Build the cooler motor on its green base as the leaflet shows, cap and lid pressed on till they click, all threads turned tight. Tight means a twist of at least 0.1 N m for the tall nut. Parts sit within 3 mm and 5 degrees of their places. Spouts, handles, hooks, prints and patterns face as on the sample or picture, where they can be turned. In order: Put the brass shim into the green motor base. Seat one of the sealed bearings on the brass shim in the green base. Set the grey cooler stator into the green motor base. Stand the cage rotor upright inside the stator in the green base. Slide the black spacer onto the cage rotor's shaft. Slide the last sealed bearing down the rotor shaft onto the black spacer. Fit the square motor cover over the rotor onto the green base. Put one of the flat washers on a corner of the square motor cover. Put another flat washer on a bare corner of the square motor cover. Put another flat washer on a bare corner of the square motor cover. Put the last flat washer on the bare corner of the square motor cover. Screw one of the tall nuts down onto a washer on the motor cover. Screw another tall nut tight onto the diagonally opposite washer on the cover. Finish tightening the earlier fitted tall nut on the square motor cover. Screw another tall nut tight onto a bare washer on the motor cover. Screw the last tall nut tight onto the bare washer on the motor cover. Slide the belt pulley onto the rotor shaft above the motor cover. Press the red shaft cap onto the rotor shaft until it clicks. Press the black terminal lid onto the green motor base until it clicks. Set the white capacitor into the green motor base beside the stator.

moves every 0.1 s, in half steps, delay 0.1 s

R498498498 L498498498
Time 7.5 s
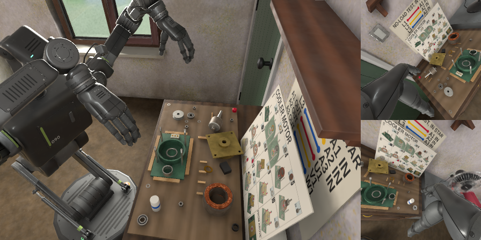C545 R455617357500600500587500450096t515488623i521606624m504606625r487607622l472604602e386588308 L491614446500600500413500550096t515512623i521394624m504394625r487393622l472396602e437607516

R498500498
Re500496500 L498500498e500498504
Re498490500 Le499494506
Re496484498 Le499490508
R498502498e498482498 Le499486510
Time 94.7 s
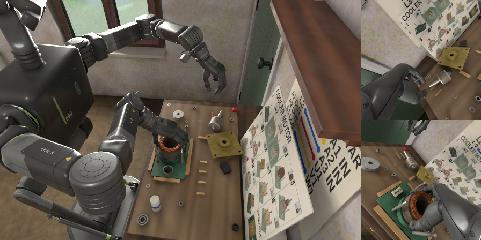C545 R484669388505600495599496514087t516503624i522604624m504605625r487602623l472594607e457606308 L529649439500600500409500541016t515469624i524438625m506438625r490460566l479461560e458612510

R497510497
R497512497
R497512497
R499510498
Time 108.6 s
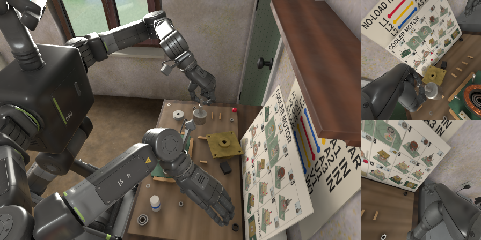C545 R513648320501600500589500454096t515481619i521613620m504613621r488613618l473605601e431600278 L514637404500600500408500540000t517465607i518444609m506455563r490457556l478458551e471602491

L434474456
L434476456499498502500e510474465
L435478458e510472459
L435484458e510476459
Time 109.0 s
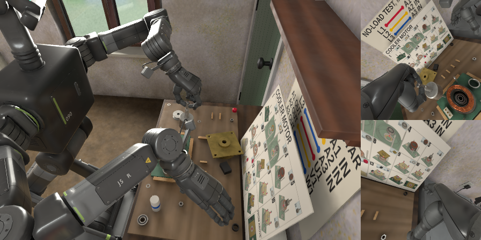C545 R513648320501600500589500454096t515481619i521613620m504613621r488613618l473605601e431600278 L501633395500600500408500539000t518465607i518444609m506455563r490457556l478458551e473598484

L442498464e511490464
L453510469e509494469
L468518480
L479520487
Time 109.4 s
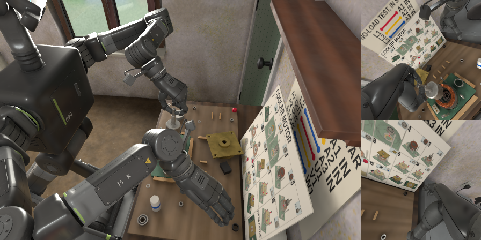C545 R513648319501600500589500454096t515481619i521613620m504613621r488613618l473605601e431600278 L491635387500600500408500539000t518465607i518444609m506455563r490457556l478458551e475595477

L485524494
L488526497
L492526500
L496522501
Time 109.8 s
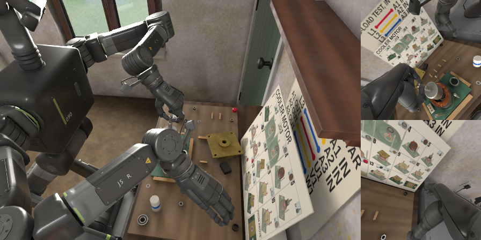C545 R513648320501600500589500454096t515481619i521613620m504613621r488613618l473605601e431600278 L488640386500600500408500539000t518465607i518444609m506455563r490457556l478458551e477597475

L498512501
L497504503500498500500
hold
hold
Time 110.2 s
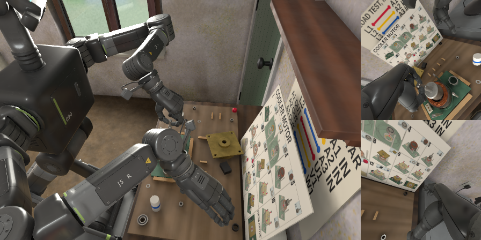C545 R513648320501600500589500454096t515481619i521613620m504613621r488613618l473605601e431600278 L488644386500600500408500539000t518465607i518444609m506455563r490457556l478458551e477599474

L498494501
hold
hold
L497498503497500495500
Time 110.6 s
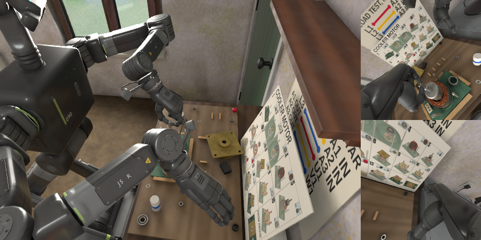C545 R513648320501600500589500454096t515481619i521613620m504613621r488613618l473605601e431600278 L488644386500600500408500538000t518465607i518444609m506455563r490457556l478458551e477599474

L494502505496500493500
L492502506496500493500
L494500507498500493500
L496498505498500493500
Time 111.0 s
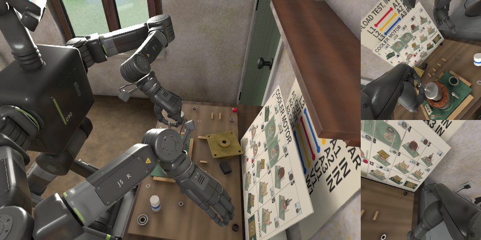C545 R513648320501600500589500454096t515481619i521613620m504613621r488613618l473605601e431600278 L487645386504600498408505538000t518465607i518444609m506455563r490457556l478458551e477600475

hold
L498496501
hold
hold
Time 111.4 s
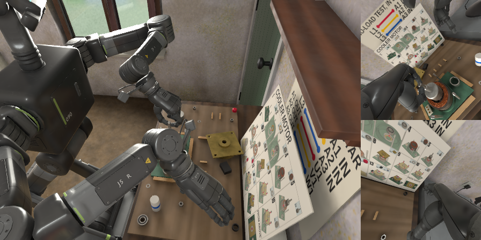C545 R513648320501600500589500454096t515481619i521613620m504613621r488613618l473605601e431600278 L487646386506600497408507538000t518465607i518444609m506455563r490457556l478458551e477601475

hold
hold
L496500505
L496508505
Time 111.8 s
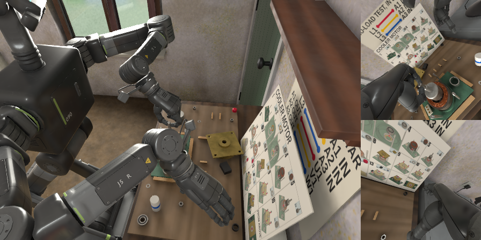C545 R513648320501600500589500454096t515481619i521613620m504613621r488613618l473605601e431600278 L487646386506600497408507538000t518465607i518444609m506455563r490457556l478458551e477601475

L496516505
L497518503
L497522503
L498526501
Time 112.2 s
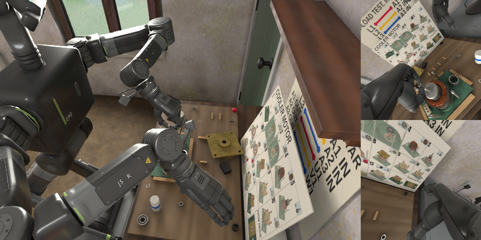C545 R513648320501600500589500454096t515481619i521613620m504613621r488613618l473605601e431600278 L487650387506600497408507538000t518465607i518444609m506455563r490457556l478458551e477603476

L498526501
L498524501e501510498
L499520502
L500514500
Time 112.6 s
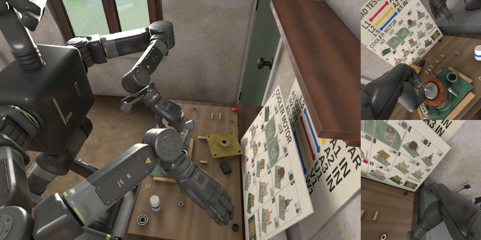C545 R513648320501600500589500454096t515481619i521613620m504613621r488613618l473605601e431600278 L487657387506600497408507538000t518465607i518444609m506455563r490457556l478458551e478607476

L497512503
L493516504500500500500
L496518505
L499522502
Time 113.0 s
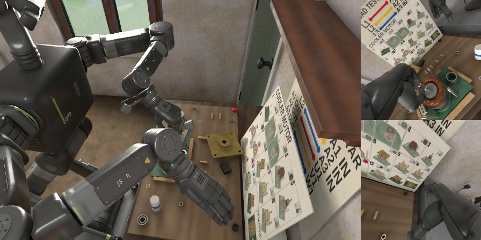C545 R513648320501600500589499454096t515481619i521613620m504613621r488613618l473605601e431600278 L487658387507600496408508538000t518465607i518444609m506455563r490457556l478458551e478608476

L499524504
L493522504
L494520505
L497520503
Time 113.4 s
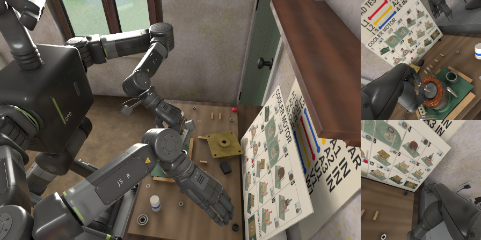C545 R513648320501600500589500454096t515481619i521613620m504613621r488613618l473605601e431600278 L487660387508600496408509538000t517465606i519444608m506455563r490457556l478458551e478609476

Li505523483
L495518503
L495510503
L495500503
L495498503
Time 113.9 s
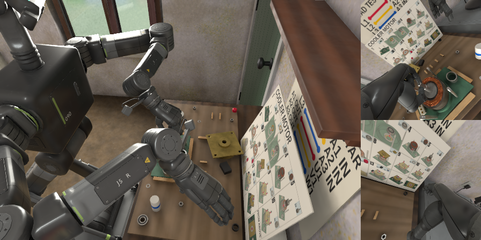C545 R513648320501600500589499454096t515481619i521613620m504613621r488613618l473605601e431600278 L488660387507600496408508538000t518465606i519444608m506455563r490457556l478458551e478609476

hold
L495500503
hold
Lt503475482
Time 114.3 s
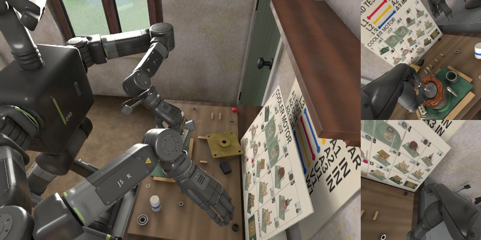C545 R513648320501600500589500454096t515481619i521613620m504613621r488613618l473605601e431600278 L487659387507600497408507538000t518465607i519445608m506455563r490457556l478458551e478609476

L498504501t502486492i503513492
Lt500501500i500501500
Li500499500
Lt500502500i500498500
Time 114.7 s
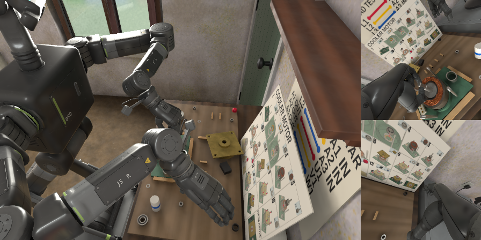C545 R513648320501600500589499454096t515481619i521613620m504613621r488613618l473605601e431600278 L487659387507600497408508538000t517465607i519445608m506455563r490457556l478458551e478609476

Lt500502500i500498500
Lt500503500i500498500
Lt500508501i499490499m500501504r500502504l500501503
Lt500505500i499492499m500501506r500501503
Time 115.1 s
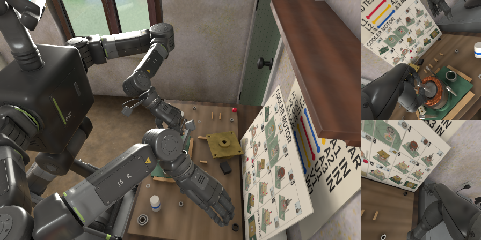C545 R513648320501600500589500454096t515481619i521613620m504613621r488613618l473605601e431600278 L487660387507600497408507538004t517467607i518442609m506455563r490457556l478458551e478609476

Lt500502499m500500506r500502507l501502506
Lt500499499m500500506r500500504l501501503
L499488502m500500505r500500504
L499472502m500501504r500500502l500500502
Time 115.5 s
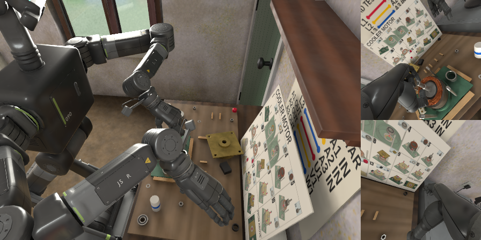C545 R513648320501600500589500454096t515481619i521613620m504613621r488613618l473605601e431600278 L487660387507600497408507538013t517473607i517434608m506456569r490459561l478460555e478609476

L499458502i500501500r500500502e498468501
L497454503r500500502e497468503
L497462503m500500501r500500502l500500502
L498480501r500501501
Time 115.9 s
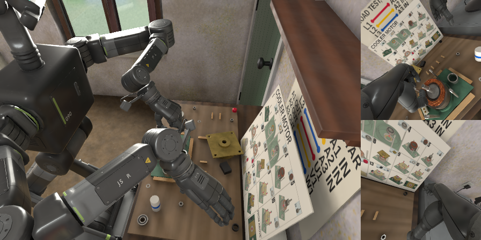C545 R513648320501600500589499454096t515481619i521613620m504613621r488613618l473605601e431600278 L487654387507600497408507538012t517472606i517434608m506457573r490459564l478460558e477605476

Lr500501501
L499498502
hold
Rl499504497 Ll501501500
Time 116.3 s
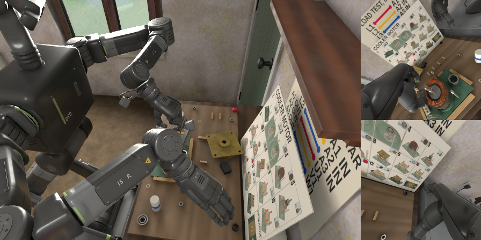C545 R513648320501600500589500454096t515481619i521613620m504613621r488613618l473605601e431600278 L487651387507600497408507538011t517472606i517435608m506457574r490460566l478460559e477604476

Ri501499501r500499500
Rt500502502i501497502m501498501r500477503l499500500 L498498501
Rt500505503i502495503m502495503r500445491l502466506
Rt500506503i502494503m502494503r502432461l506437487
Rm502495503r502453450l506439461
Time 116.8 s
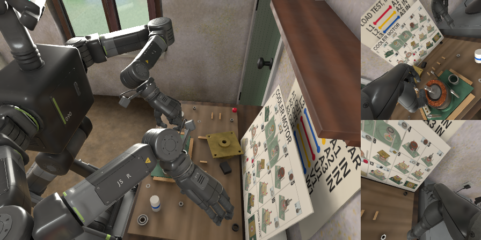C545 R513648320501600500589500454096t515484621i522609623m505610623r487573617l473587608e431600278 L487651387507600497408507538011t517472606i517435608m506457574r490460566l479461559e477604476

Rr502481462l505467456
Rl502493473
Rr501499496
Rr500500498
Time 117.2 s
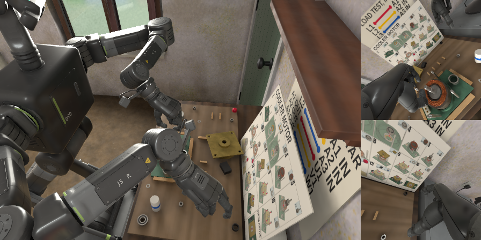C545 R513648320501600500589500454096t515487623i524606624m506607625r490540571l479538564e431600278 L487651387507600497408507538011t517472606i517435608m506457574r490460566l479461559e477604476

Rr500500498l500500498
Rr500500498l500500498
R498496501t500509502i500493502m500497500r500500497l500501497 L499492504500502500500
R499490502500506500500t500515502i500487502m500491500 L505474512500504500500
R501486502500512500500t500517501i500485501m500488500l500501498 L514456529500510500500
R508488502500520500500t500512500i500489500m500488500 L534460560501522502500
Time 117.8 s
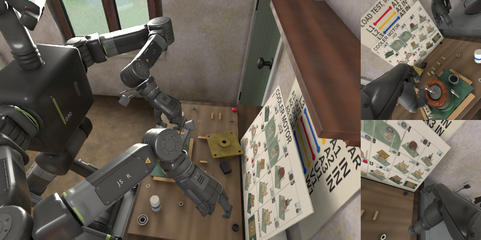C545 R513648319501600500588500453092t515495624i524599626m506603625r490540567l479539560e431600278 L488649387507600497408507540011t517472606i517435608m506457574r490460566l479461559e477603477

R515500500500526500500t500510500i500491499m500488500 L553474589501532502500
R523514500500530500500t500512500i500490500m500488500 L563486604501538504500
R530528498500532500500t500516500i500489500m500488500 L564490608501540504500e434512606
R532534497498530499500i500488500m500488500 L565488605503540503500e440510584
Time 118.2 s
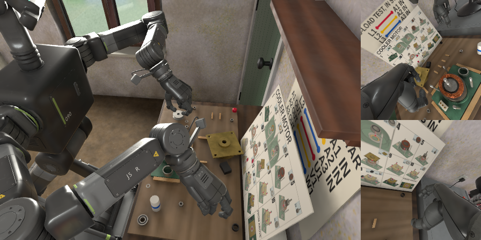C545 R515647319501600501581500441065t515508624i523586625m506589625r490540566l479539560e436599282 L495644399505600497416506553011t517472606i518435608m506457574r490460566l479461559e468604496

R531536494498530499500t500510500i500488500m500488500 L564490602503540503500
R528536496500530500500t500502500i500494500m500488500 L562496602503540503500
R531534494500532500500t500502500i500494500m500494500e538510540 L557502596504538501500
R530534496500532500500t500499500i500498500m500499500 L540522570504528501500
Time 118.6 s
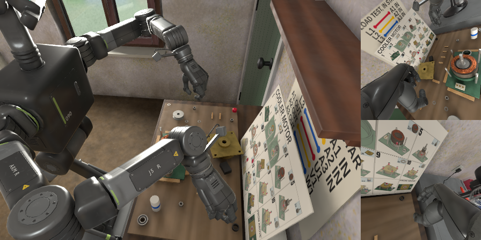C545 R522655318500600500564500424034t515523625i524571626m506572626r490540566l479539560e443602288 L510643423500600498435502576011t517472606i517435608m506457574r490460566l479461559e458607511

R530534496498530499500t501512497i500492498m500495498r500500498l500500499 L522540540504518501500
R528534496498530499500t500502500i500499500m500498500r500500499l501500500 L507530512
R529534494501530498500t501509498i500495499m500495499l500500499 L499512502
R529534494501530498500t501516495i499492498m500491497r500501498l500500498 L499498498501500498500
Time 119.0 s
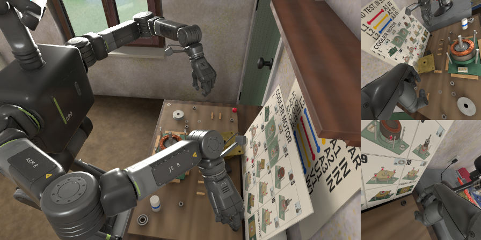C545 R529663318500600500547500412022t516529623i524565625m506567625r490540565l479539559e450605297 L516648433499600500447500585011t517472606i517435608m506457574r490460566l479461559e455610513

R529534494500530500500t500497500i500502500m500501500r500500501l500500501
R526534495498530499500t499492502l500500501
R520532497500526500500 L498498499
R511528499501522498500m500502501 L496498499
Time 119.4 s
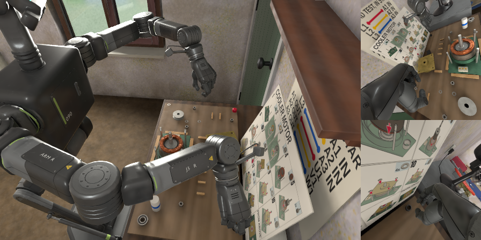C545 R534669317500600500530500404014t516535622i523563624m506564624r490540565l479539559e457611307 L516648433500600500447500585011t517472606i517435608m506457574r490460566l479461559e455610513

R502526499501518498500
R499516498498512499500
R499508498498506499500
hold
